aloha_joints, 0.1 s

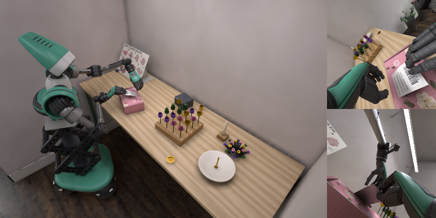R joints 42 16 -82 110 -72 -90 73, 473 42 134, 93 -19 -33, 35 9 93, 0, tips 16 40 124, 21 51 125, 5 50 126, -12 47 121, -28 49 109. L joints 71 26 -46 85 75 -81 -38, 575 43 144, 15 3 -99, -17 98 0, 30, tips 15 -24 125, 21 -69 126, 4 -69 125, -12 -70 122, -28 -72 109. Torso joints 226. Base. Camera 271 -1274 1026, 29 71 -64, 92 -38 -1
[1.231, 0.451, -0.808, 1.487, 1.315, -1.413, -0.662, 0.31, 0.015, -0.024, 0.125, 0.021, -0.069, 0.126, 0.004, -0.069, 0.125, -0.012, -0.070, 0.122, -0.028, -0.072, 0.109, 0.732, 0.272, -1.434, 1.913, -1.257, -1.566, 1.274, 0.00, 0.016, 0.040, 0.124, 0.021, 0.051, 0.125, 0.005, 0.050, 0.126, -0.012, 0.047, 0.121, -0.028, 0.049, 0.109, 0.226, 0.000, 0.000, 0.000]

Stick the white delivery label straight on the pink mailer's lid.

[1.210, 0.461, -0.811, 1.509, 1.310, -1.402, -0.657, 0.31, 0.015, -0.024, 0.125, 0.021, -0.069, 0.126, 0.004, -0.069, 0.126, -0.012, -0.070, 0.122, -0.028, -0.072, 0.109, 0.732, 0.272, -1.433, 1.912, -1.256, -1.565, 1.275, 0.00, 0.017, 0.049, 0.121, 0.021, 0.045, 0.122, 0.005, 0.046, 0.123, -0.012, 0.046, 0.121, -0.028, 0.050, 0.109, 0.226, 0.000, 0.000, 0.000]
